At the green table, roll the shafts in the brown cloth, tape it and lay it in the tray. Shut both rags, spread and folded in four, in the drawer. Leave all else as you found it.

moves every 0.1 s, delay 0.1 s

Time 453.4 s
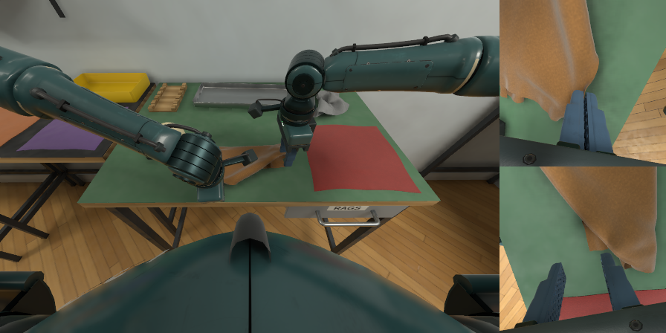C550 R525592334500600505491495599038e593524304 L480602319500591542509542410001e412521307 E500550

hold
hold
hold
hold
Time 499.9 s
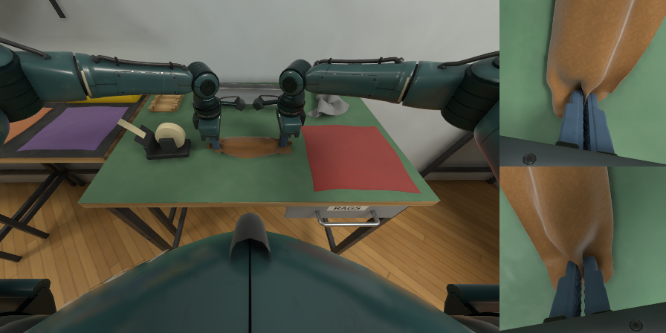C550 R528603360501600507496493600005e584534310 L474604357500600507504507400003e415529310 E500550

R500494501498500500500 L500493502499499500500
R500494501498500500500 L500493501498499500500
R500494501498500500500 L500494501498500500500
R500493501498500500500 L500494501498500500500
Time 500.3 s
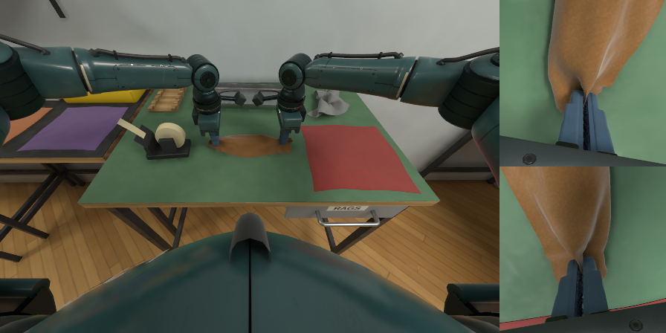C550 R528601360501600504496496600003e583534310 L474601357500600504504504400003e416529310 E500550

R500492501 L500493501498500500500
R500492501498500500500 L500493501498500500500
R500493501498500500500 L499493501
R500494501498500500500 L499494501498500500500
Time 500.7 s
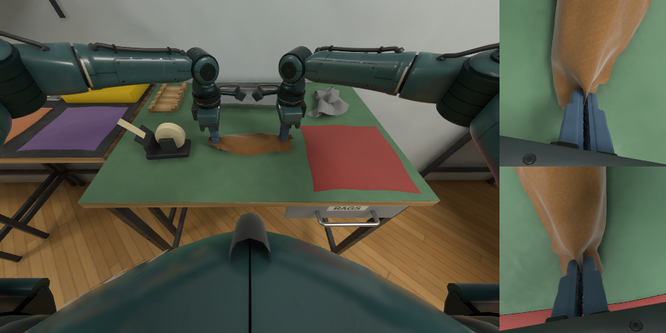C550 R528598361501600501496499600003e582533310 L474598358500600502504502400003e417528310 E500550

R500495500 L500495500
R500496501 L500497500
hold
hold
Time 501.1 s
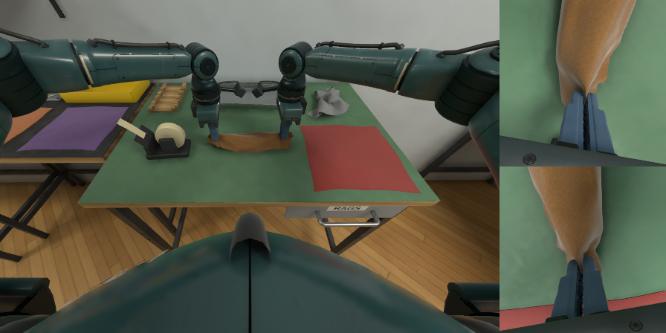C550 R528596361501600500496500600003e582532310 L474597358500600500504500400003e417528310 E500550

hold
hold
hold
hold
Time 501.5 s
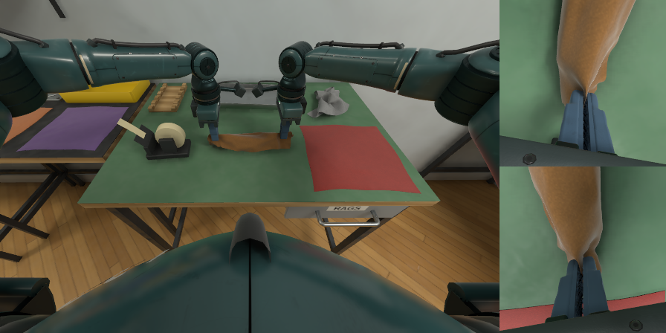C550 R528596361501600500496500600003e581532310 L474597358500600500504500400003e417528310 E500550

R501498499 L500498499
R501496499 L500496499
R500493499 L500493499
R500490499 L500491499
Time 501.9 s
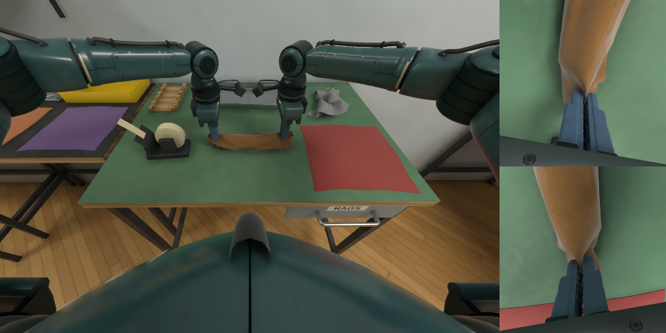C550 R528595361501600500496500600003e582532310 L474596358500600500504500400003e417527310 E500550

R500488499 L500489499
R501488498 L500489497
R501491495 L500491494
R501493491 L500493492500500501500e497492497
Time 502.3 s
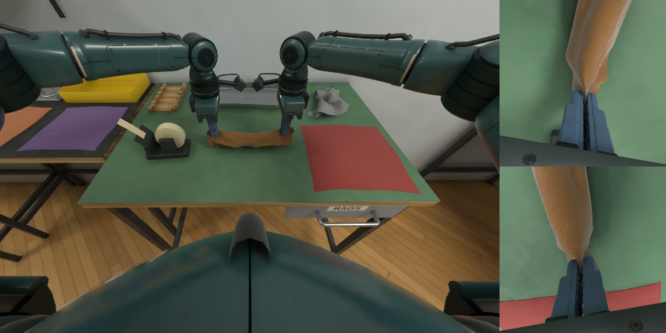C550 R528591360501600500496500600003e583530310 L474592356500600500504500400003e416526309 E500550

R501496489 L500495490e498493498
R501497489 L500498489e495495497
R501499489 L499499489
R501499489 L499499489
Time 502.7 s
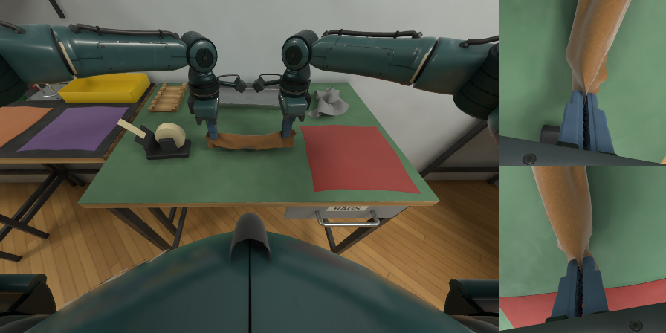C550 R528590355501600500496500600003e586529308 L474591352500600500504500400003e414524308 E500550

R501499489 L500499489
R501498489e505495497 L501499489
R501499489 L500499489
R501499489 L500498488
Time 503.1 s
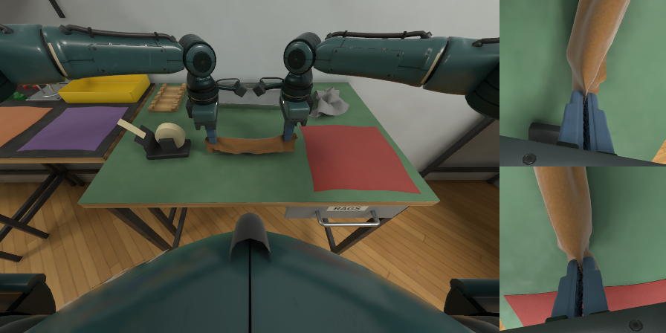C550 R528590350501600500496500600003e588528307 L474591347500600500504500400003e412523307 E500550

R501499489 L500498488
R501498489 L500499489
R501498489 L500499489
R501499489 L500499489
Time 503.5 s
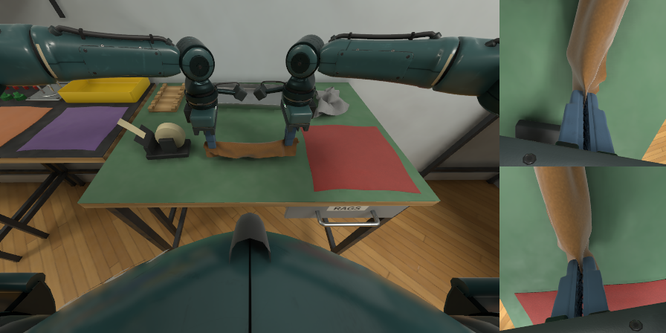C550 R528590345500600500496500600003e591527306 L474591342500600500504500400003e410522306 E500550

R501499489 L500499489
R501499490 L500499490
R501499492 L500499493
R501499495 L500499495e500496499
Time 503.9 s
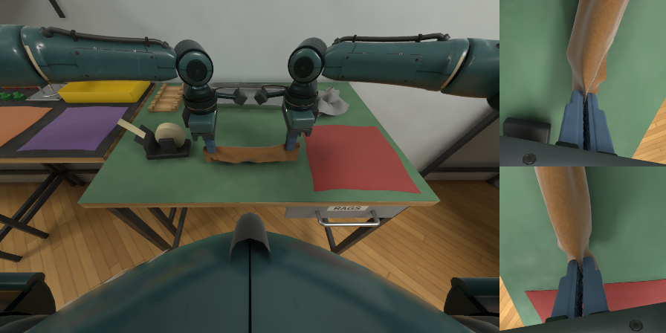C550 R528590341500600500496500600003e593527305 L475591338500600500504500400003e409522305 E500550

hold
hold
hold
hold
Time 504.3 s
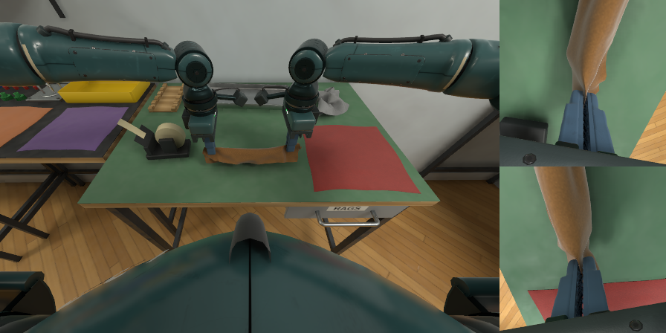C550 R528590341500600500496500600003e593527305 L475591338500600500504500400003e409521305 E500550

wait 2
R500499499 L500500500
R500501499 L500501500
R500503500 L499503500
R500505500 L499505500
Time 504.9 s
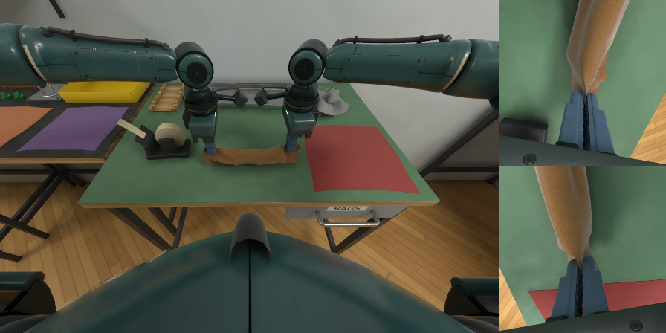C550 R528591341500600500496500600003e593528305 L475592338500600500504500400003e409522305 E500550

R500506500500500501500 L499506500
R500506501 L500506501
R500505503499500500500 L500505502499500500500
R500504504498500500500 L499505504497500499500
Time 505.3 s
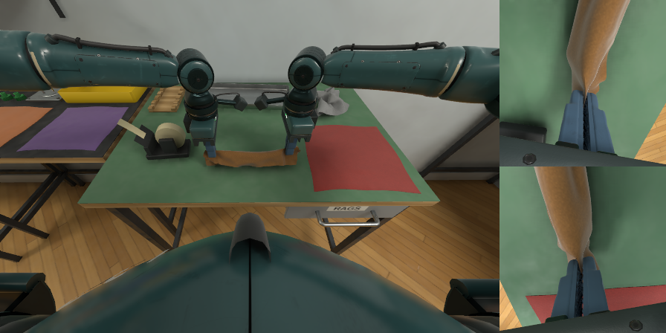C550 R528594341500600499496501600003e593530305 L475595338500600500504500400003e409524306 E500550

R500503505497500500500 L499504505497500500500
R500503505496500500500 L500503505497500500500
R500503505496500500500 L500502505497500500500
R500502506497500500500 L499503506496500500500
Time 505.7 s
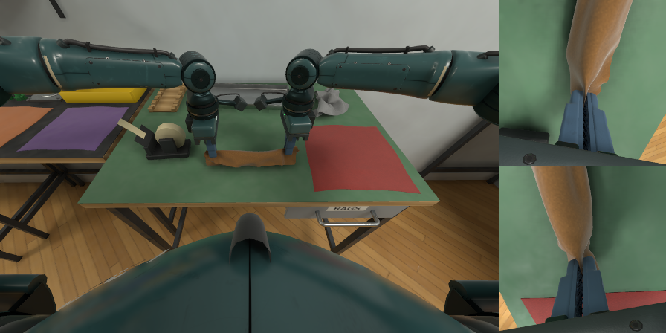C550 R528596343500600494496506600003e590531307 L474596340500600495504495400003e411526307 E500550

R500501506497500500500 L499503506496500500500
R500502506497500500500 L500503506497500500500
R500503506497500500500 L500502506497500500500
R500503506497500500500e493500503 L499503506497500500500
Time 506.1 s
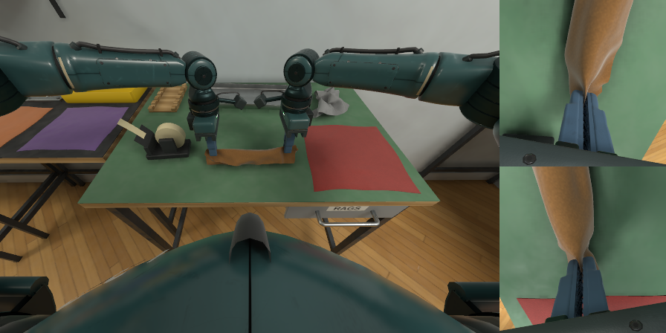C550 R528597346500599490496510599003e588533308 L474598343500599489504489401003e413528309 E500550

R500503506496500500500 L499503506497500500500
R500502506496500500500 L499503506497500500500
R500503505497500500500 L500503506497500500500
R500503506497500500500 L500503506497500501500
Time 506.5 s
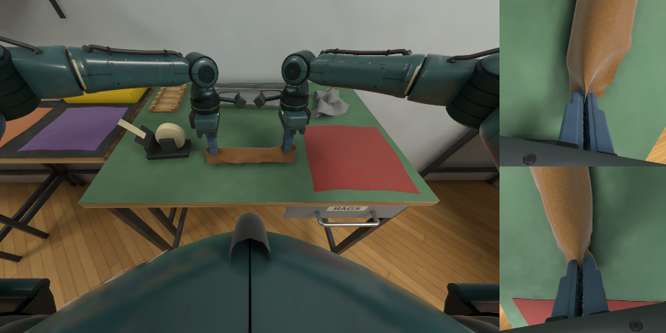C550 R528598348500599484496516599003e585534309 L474599345500599485504485401003e415530310 E500550

R500503506497500500500 L500503505496500501500
R500504506496500500500 L499504505496500500500
R500504505496500500500 L499504506497500500500
R500503505496500500500 L499504506497500500500
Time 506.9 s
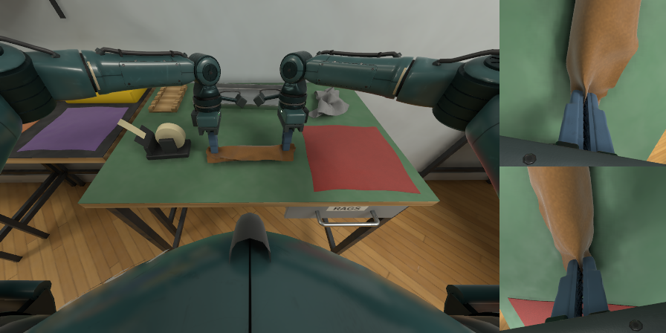C550 R528600351499598479496521598003e581536311 L474601348500598479504479402003e419532311 E500550

R500503506497500500500 L500504506496500500500
R500504506497500500500 L499504506496500500500
R500504506496500500500 L499503506497500500500
R500503505497500500500 L499503505497500500500
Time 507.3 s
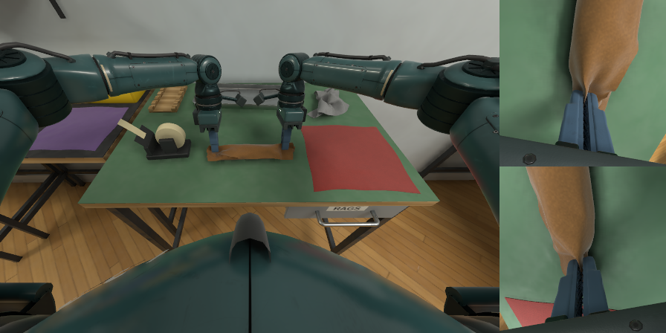C550 R528601353499596474496526596003e577538312 L474602350500596474504474404003e422534313 E500550

R500502504498500500500 L499503504497500501500
R501502503 L499502503
R501502502499500499500
hold
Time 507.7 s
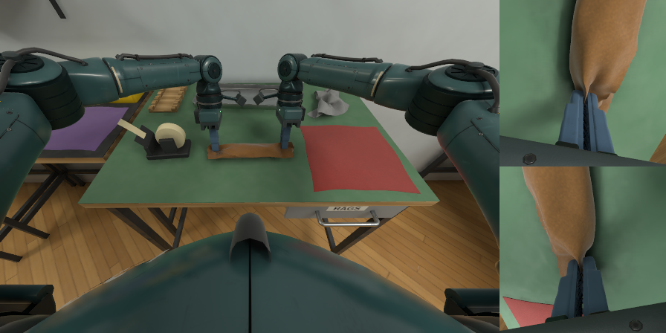C549 R528602355499596471496529596003e574539313 L474603352500596471504471405003e424535313 E500550

hold
hold
R500500500
hold
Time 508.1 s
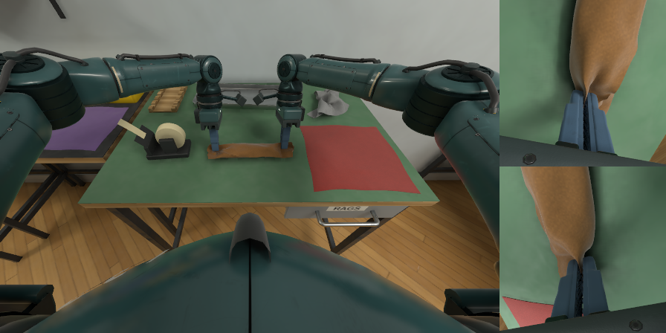C549 R528602355499596470496529595003e574539313 L474603352500596471504471405003e424535313 E500550

hold
hold
L499501500
R501500498 L499501498 B502500500
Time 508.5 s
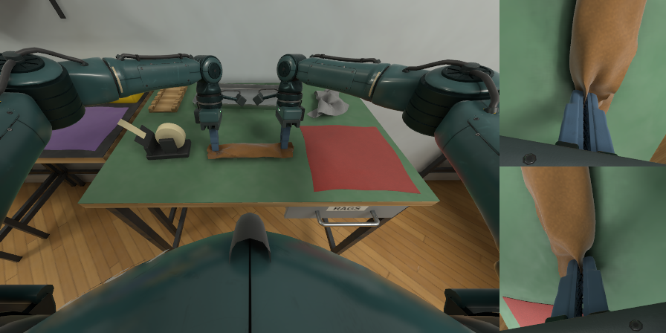C549 R528602355499596471496529595003e574539313 L474603352500596471504471404003e424535313 E500550

R501500496 L499501496 B504500500
R501500495 L500501495e497496499 B506500500
R500500493 L500501494e497496499 B507500500
R501500492 L499501492e494497498 B508500500
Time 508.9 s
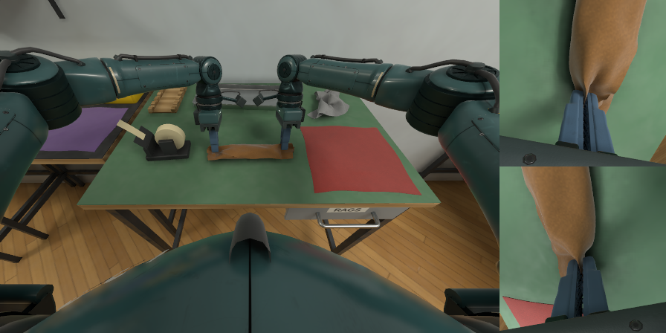C549 R528602353499596471496529596003e576539313 L474603350500596471504471404003e423534313 E500550

R501501490 L499501490e493498498 B510500500
R501500488 L499500488 B512500500
R501500487 L499501487 B513500500
R500500486e509496497 L499501486 B514500500
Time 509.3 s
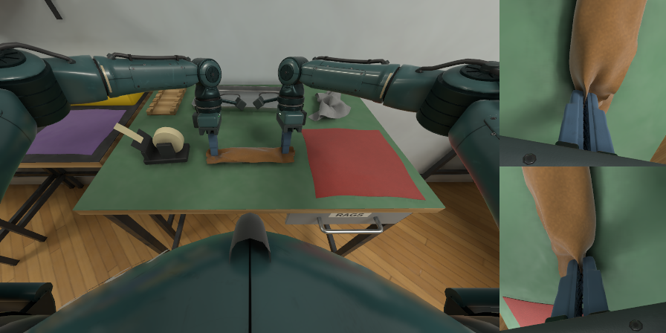C550 R528602348499596471496529596003e581538312 L474603345500596471504471404003e419533312 E500550

R501500485e509494497 L499501485 B515500500
R501500485 L499501484 B516500500
R501500484 L499501484 B516500500
R501500484 L500501484 B516500500
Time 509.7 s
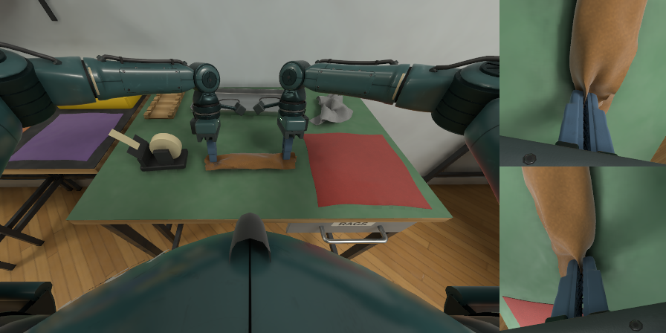C550 R528602342499596471496529596003e585536310 L474603338500596471504471404003e415532311 E500550

R501500484 L499501483 B516500500
R501500484 L499501483 B516500500
R501500484 L499501484 B516500500
R501500485 L499501485e495494497 B515500500
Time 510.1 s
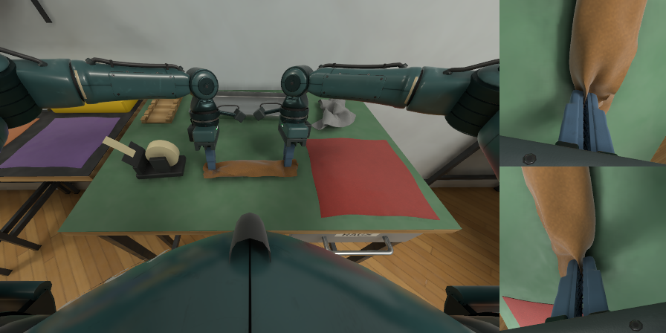C549 R528602334499596471496529596003e589536309 L474603331500596471504471404003e411532310 E500550

R501500486 L499501486e495495497 B514500500
R501500487 L499500486 B513500500
R501500488 L499501487 B512500500
R501500489 L499501489 B511500500
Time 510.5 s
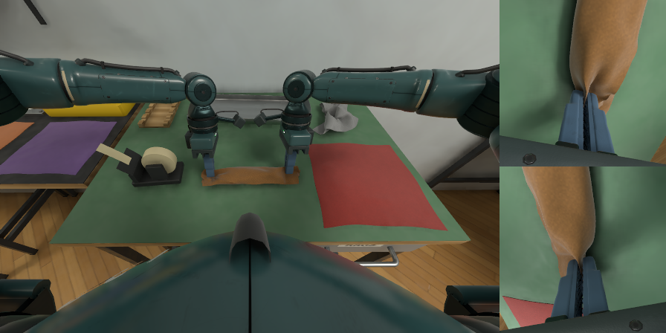C550 R528602328499596470496529595003e592536307 L473603325500596471504471404003e409530308 E500550

R501500491 L499501490 B509500500
R501500493 L499501492 B508500500
R501500494 L499501494 B506500500
R501500496 L499501496 B504500500
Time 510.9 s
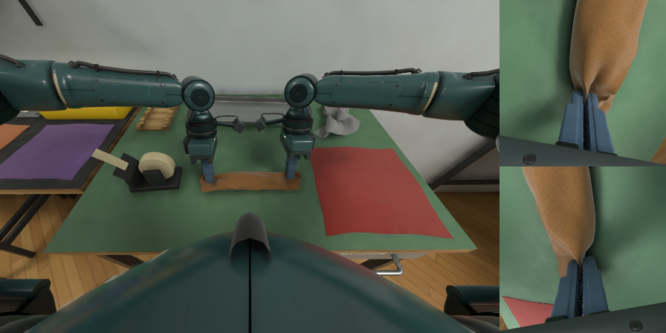C549 R528602325499596470496530595003e593536306 L473603322500596471504471404003e408530307 E500550

hold
hold
hold
R500500500500500500500 L500500500500500500500
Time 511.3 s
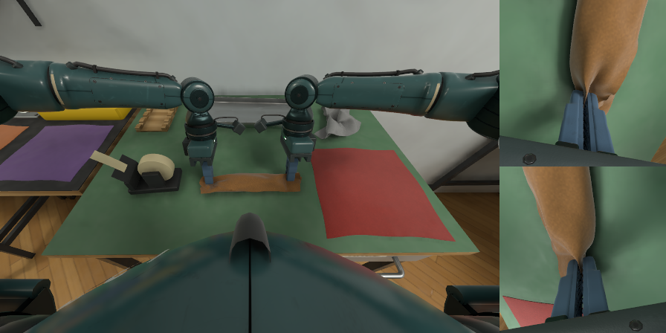C549 R528602324499595470496530595003e593536306 L473603321500596471504471404003e408530307 E500550

hold
R500500501498500500500 L500501500498500500500
R500500502497500500500 L500501501497500500500
R500500502495500500500 L500500502495500501500
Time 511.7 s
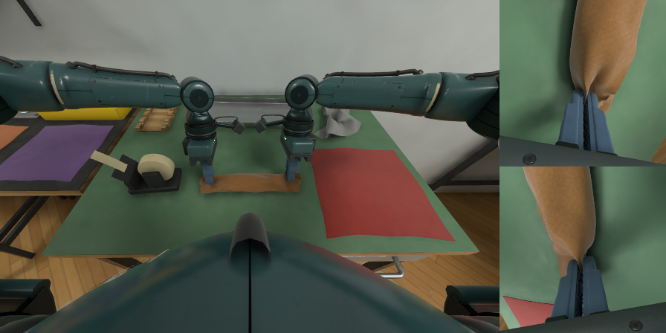C549 R528602324498595469496531595003e593536306 L474603321501595469504469405003e408531307 E500550

R500499502493500500500 L499500502494500501500
R500500503493500500500 L499500502493500500500
R501500503493500499500 L499500503493500500500
R501500503493499499500 L500500503492500501500
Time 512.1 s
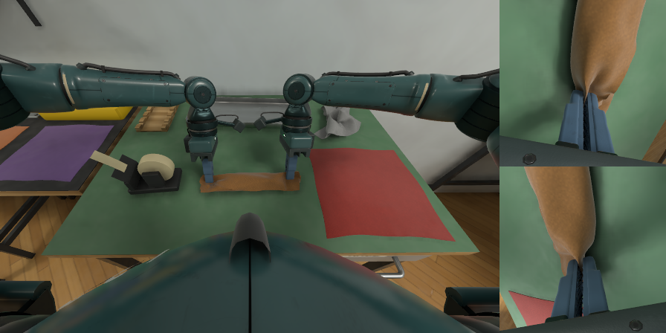C550 R528602325498592460496540592003e590538307 L473602322501592460504460408003e410533308 E500550

R500500503493499500500 L500501503492500501500
R500500503493500500500 L500500503493500500500
R500499503492500499500 L500500502493500500500
R501499503492500499500 L499500503493501500500
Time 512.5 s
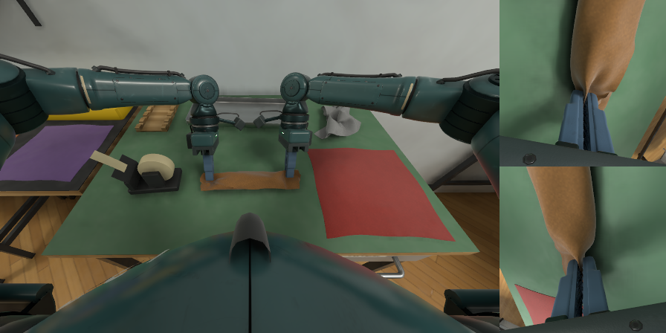C550 R528601326499587450496550587003e586541309 L473602323500587450504450413003e414536310 E500550

R501500503493500500500 L499500503493500500500
R500500502493500500500 L500501503493500501500
R500500503493500500500 L500501503493500501500
R500501503493500500500 L500501503493500500500
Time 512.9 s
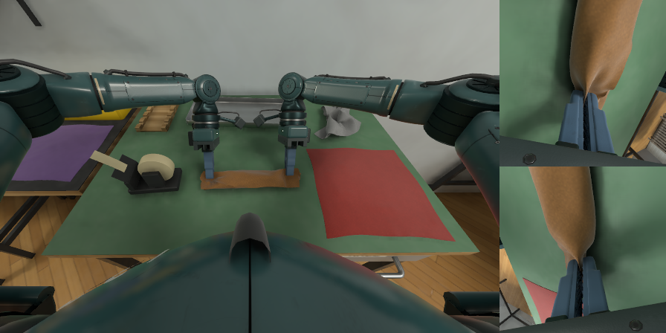C549 R528601327499581441496559581003e582543311 L473602324500581441504441419003e418539312 E500550

R500501503493500500500 L499501503493500500500
R500500503493499500500 L499501503493500500500
R500500503493500500500 L499500503493500500500e511503504
R500500503493500500500e488503503 L499500503493501501500
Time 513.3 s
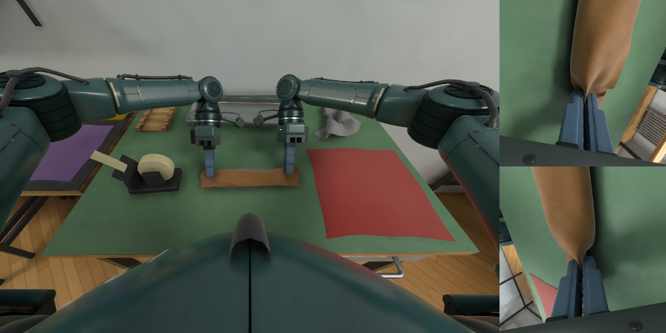C550 R528601328499574433495567574003e578546312 L473602325500574433504433426003e422541313 E500550

R501500503493500499500 L500500503494501501500
R500500502496500499500 L500501502496500500500
R500501501498500500500
hold
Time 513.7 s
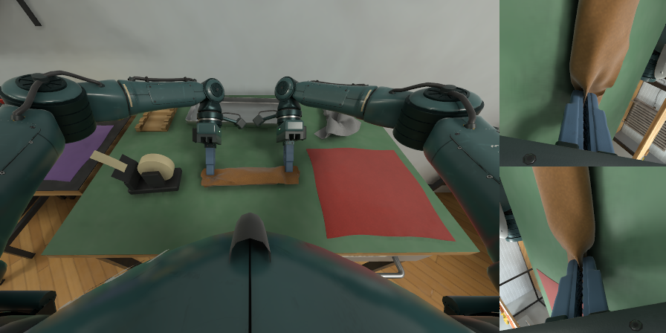C550 R528602329499569427496573569003e574547313 L473602326500568427504427432003e425543314 E500550

L499500500500500501500
hold
hold
L500501501
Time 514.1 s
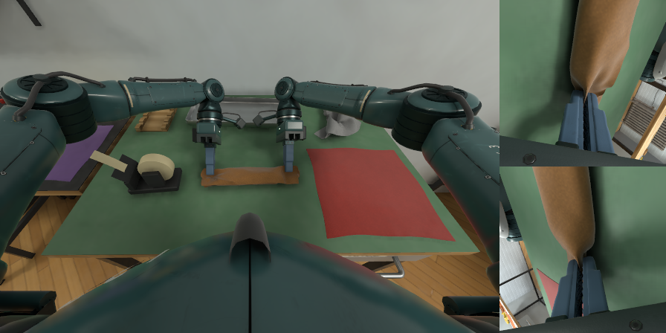C550 R528601329499569427496573568003e574547313 L473602326499568427505427432003e425542314 E500550

hold
hold
hold
hold
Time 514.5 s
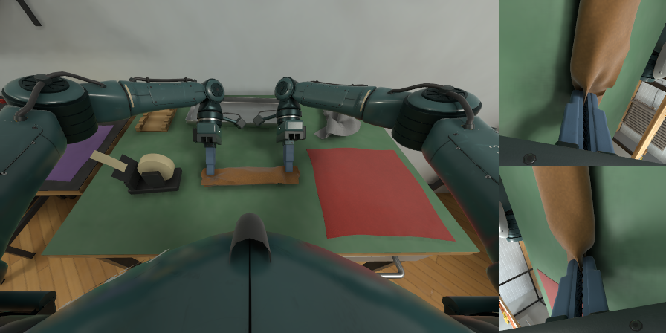C550 R528601329499569427496573569003e574547313 L473602326499568427505427432003e425543314 E500550

hold
hold
hold
hold
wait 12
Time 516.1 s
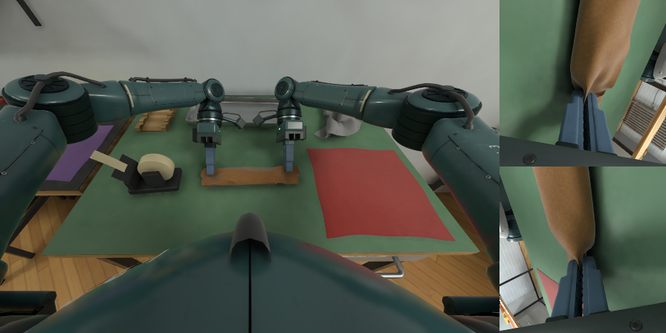C550 R528601329499569427496573569003e574547313 L473602326499568427505427432003e425543314 E500550

hold
hold
hold
hold
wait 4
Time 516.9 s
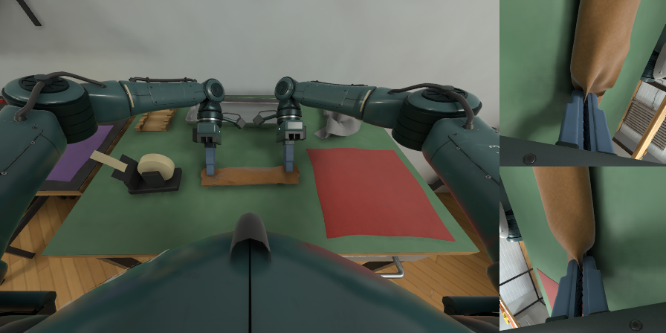C550 R528601329499569427496573569003e574547313 L473602326499568427505427432003e425543314 E500550

hold
hold
hold
hold
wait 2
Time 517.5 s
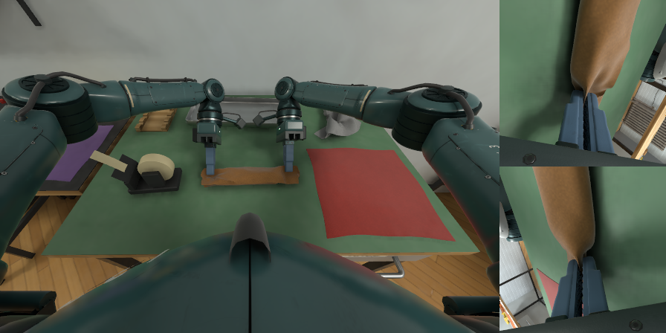C550 R528601329499569427496573569003e574547313 L473602326499568427505427432003e425543314 E500550

hold
hold
hold
hold
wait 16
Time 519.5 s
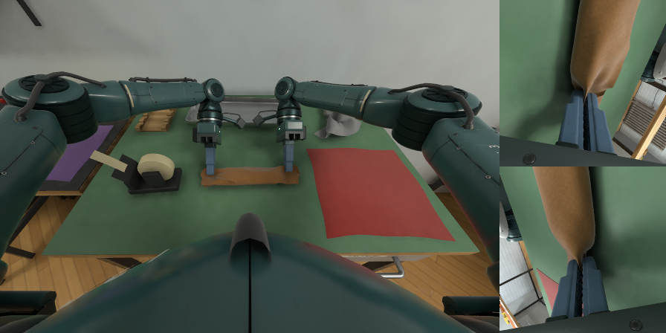C550 R528601329499569427496573569003e574547313 L473602326499568427505427432003e425543314 E500550

hold
hold
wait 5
R501500501 L499500501
R501500502 L499500502
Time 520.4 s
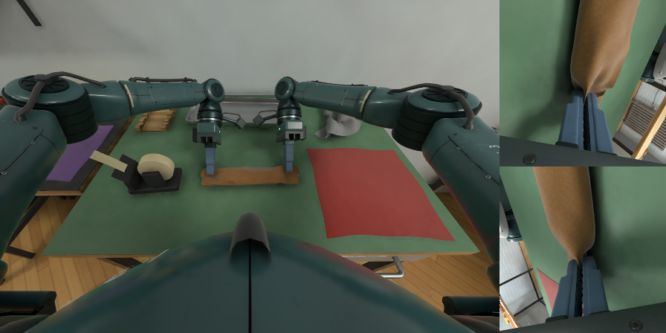C550 R528601330499569427496573569003e574547313 L473602327499568427505427432003e425543314 E500550

R501500503 L499501502
R501501503 L499501502
R501501503 L499501503
hold
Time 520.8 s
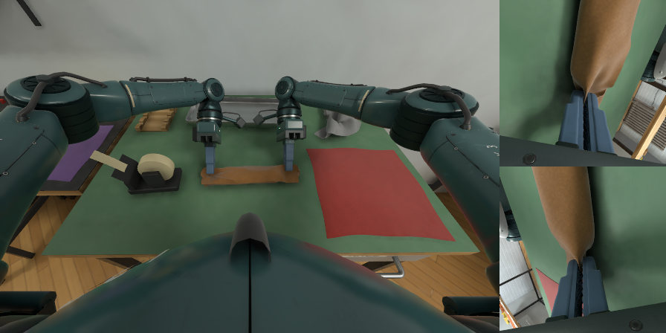C549 R528602331499568427496573568003e573547313 L473602328499568427505427432003e426543314 E500550

R501500502 L498501502
R501500503 L498501502
R501501503 L498501503
R501501503
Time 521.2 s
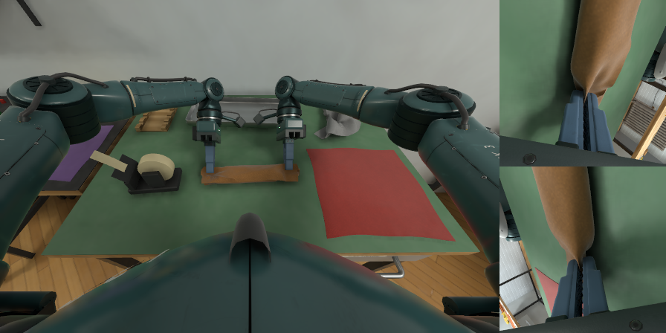C550 R528602332498569427496573569003e572547313 L473602328499568427504427432003e426543314 E500550

L498501502
R501500502 L498501503
R501501502
R501501502
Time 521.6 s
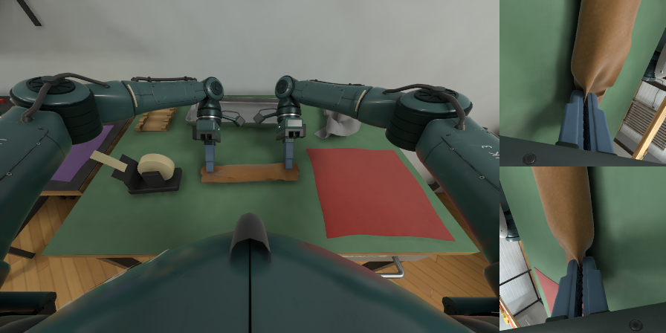C550 R528602332498569427495573569003e571547313 L473602329499568427504427432003e427543314 E500550

hold
hold
hold
hold
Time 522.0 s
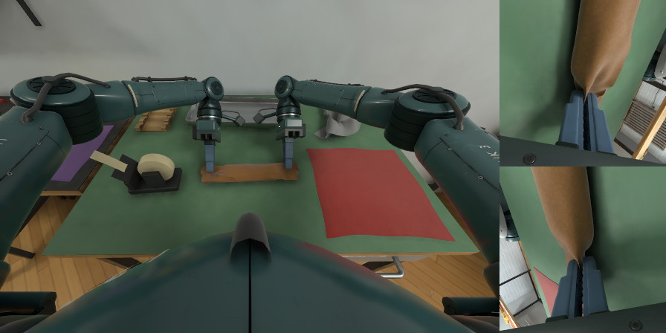C550 R528602333498569427495573569003e571548313 L473602329499568427504427432003e427543314 E500550

hold
hold
hold
hold
hold
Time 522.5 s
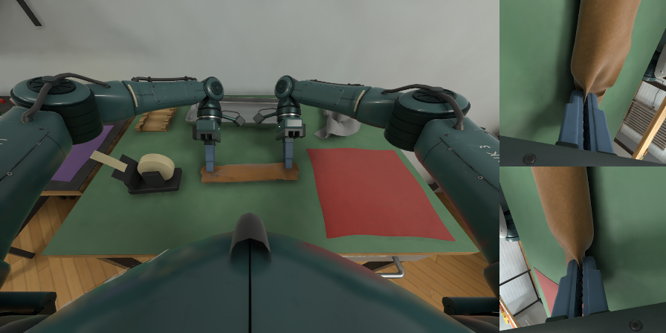C550 R528602333498569427495573569003e571548313 L473602329499568427504427432003e427543314 E500550

hold
hold
hold
hold
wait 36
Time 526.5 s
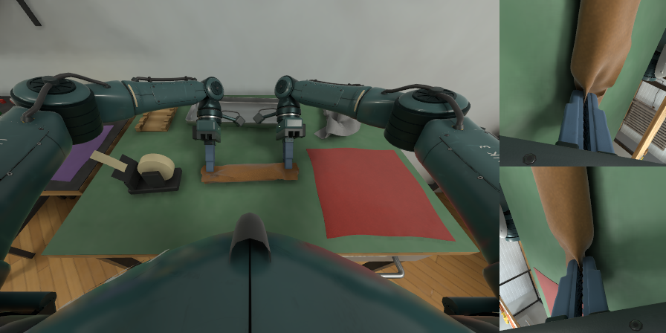C550 R528602333498569427495573569003e571548313 L473602329499568427504427432003e427543314 E500550

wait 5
L500500500500500500500
hold
hold
hold
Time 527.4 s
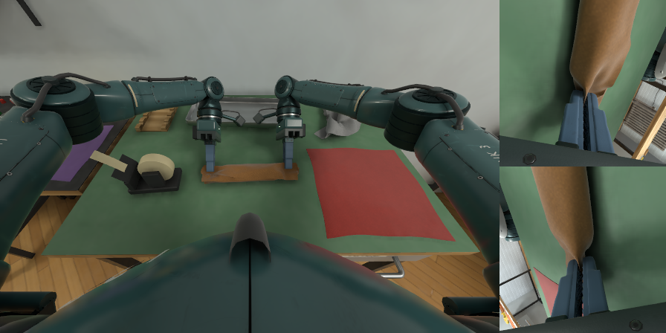C550 R528602332499569427496573569003e571548313 L473602329500568427504427432003e427543314 E500550

L499501500500500500510
L499501501500500500504
L499501501500500501509
R501500500
L501499501500500500513
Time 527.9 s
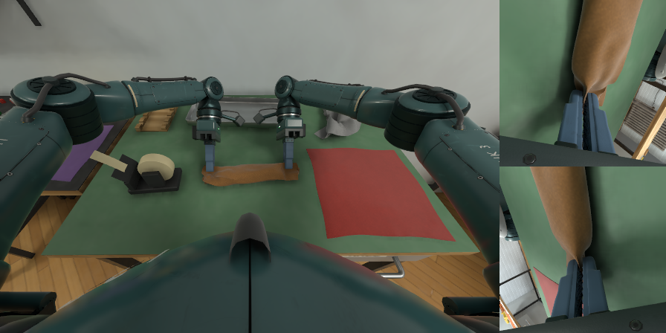C550 R528602333499569427496573569003e571548313 L472603329499568427505427432011e427543314 E500550

L501490507
L501481514500500500507
L503479512504498501500
L504484505510496503508
